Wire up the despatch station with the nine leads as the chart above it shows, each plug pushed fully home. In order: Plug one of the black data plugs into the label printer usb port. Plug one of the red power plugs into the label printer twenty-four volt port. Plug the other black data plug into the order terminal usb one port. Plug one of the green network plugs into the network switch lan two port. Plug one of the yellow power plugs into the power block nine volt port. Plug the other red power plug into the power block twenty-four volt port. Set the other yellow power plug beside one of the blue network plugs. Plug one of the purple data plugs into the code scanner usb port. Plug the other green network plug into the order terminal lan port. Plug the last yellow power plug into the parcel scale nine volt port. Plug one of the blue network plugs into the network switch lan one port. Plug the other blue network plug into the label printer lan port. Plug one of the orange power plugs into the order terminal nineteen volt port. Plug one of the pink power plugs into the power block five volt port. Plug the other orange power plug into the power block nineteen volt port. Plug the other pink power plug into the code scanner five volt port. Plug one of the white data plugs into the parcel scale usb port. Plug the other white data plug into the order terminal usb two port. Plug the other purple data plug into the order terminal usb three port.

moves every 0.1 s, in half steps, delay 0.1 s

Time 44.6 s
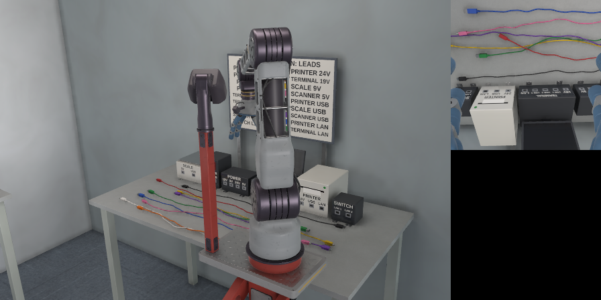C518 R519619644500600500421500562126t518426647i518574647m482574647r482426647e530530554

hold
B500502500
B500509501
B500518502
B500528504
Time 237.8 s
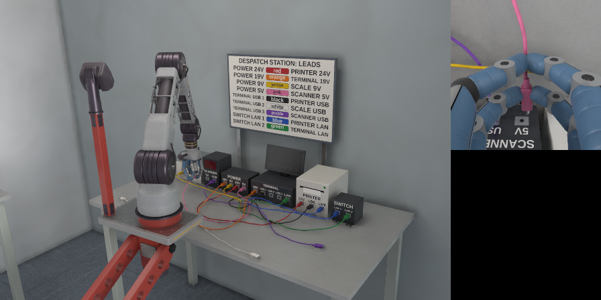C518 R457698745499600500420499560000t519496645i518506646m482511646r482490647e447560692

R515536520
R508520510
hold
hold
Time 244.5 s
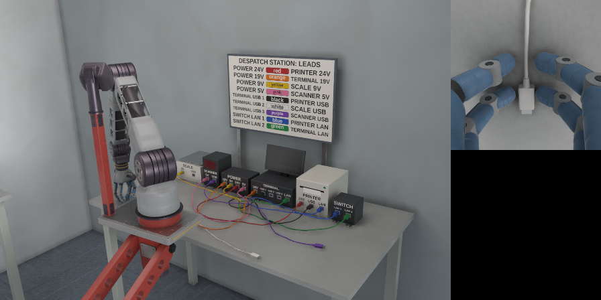C518 R375712725500600500438500421016t519484646i518516646m482516646r482482646e394565688

Rt500504500i500496500r500504500
Rt500504500i500496500m500496500
Rt500503498i500495498m500494498r500506498
Rt500511494i500484492m500482492r500518492
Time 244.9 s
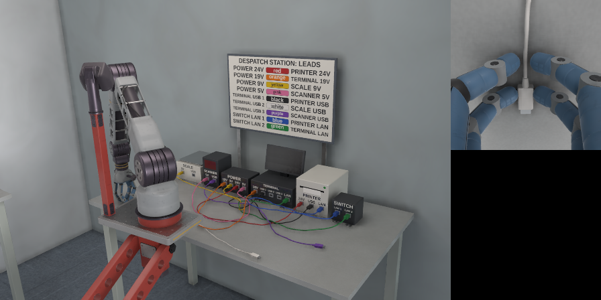C518 R375712725500600500438500421008t519488646i518512646m482515646r482484646e394565688

Rt500517490i500475485m500472485r500528485
Rt500516492i500477486m500470484r500530485
Ri500479488
hold
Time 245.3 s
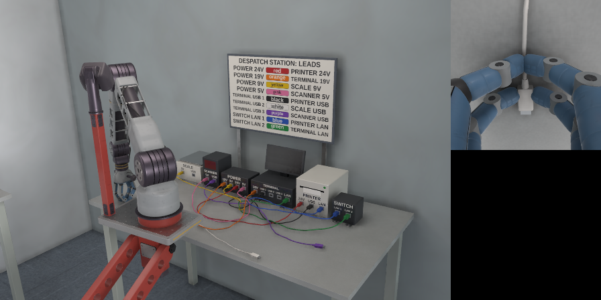C518 R375713725500600500438500421000t519494643i518504642m482512645r482486645e394565688

hold
R501486498
R503464500500502500500t500515492r500530485
R508434503500506500500
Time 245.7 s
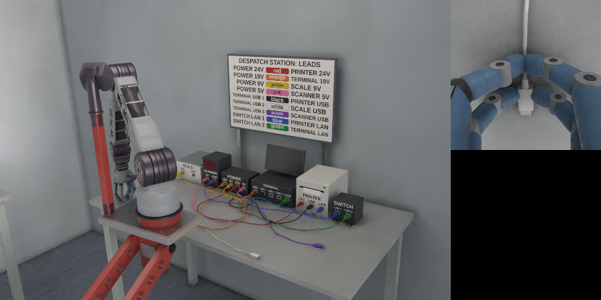C518 R375711725500600500438500421000t519494643i518504643m482512645r482486645e395562686

R519420511500514500500
R548436526500534500500m500470484
R576466541500554500500
R589486548500564500500i500478487
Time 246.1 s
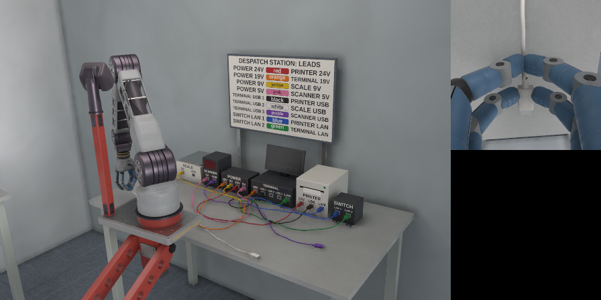C518 R382697728500600500425500434000t519494643i518504643m482513645r482486645e405555682

R590490546498566499500
R590494549498566499500
R590494549500564500500
R589494548501564498500
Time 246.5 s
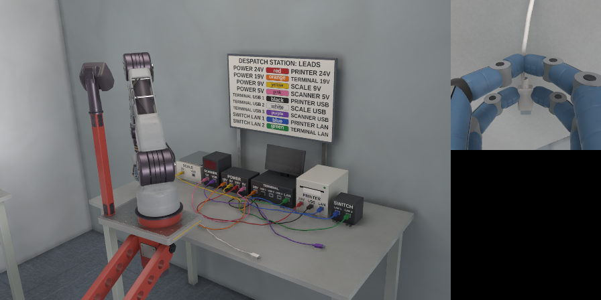C518 R401695738500600499403499476000t519494643i518504643m482512645r482486645e416555686

R590492546501564498500
R590492549501564498500
R590492549500564500500
R590496549500564500500
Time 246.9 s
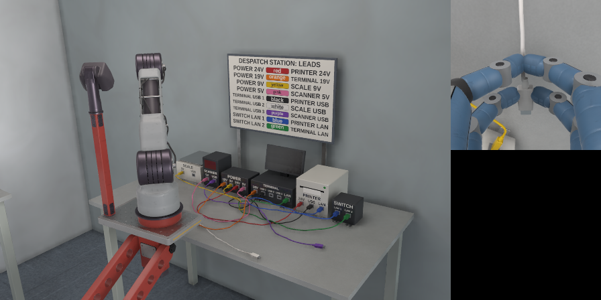C518 R421693748500600500403500523000t519494644i518504643m482512645r482486645e427557690

R588504549501562498500
R576526548501546498500t500512494i500482490m500473487r500527487
R558546546500528500500t500505497i500491496m500482493r500518493
R536550535500512500500t500498501i500501501m500492498r500508498
